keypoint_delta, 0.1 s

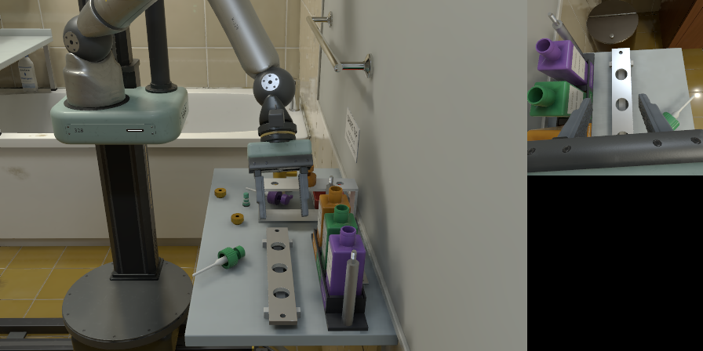R 37 440 764, 7 81 -58, -100 4 -8, 62. Camera 572, 0 44 90, 100 0 0

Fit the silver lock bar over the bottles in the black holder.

R498535488496500497496500502
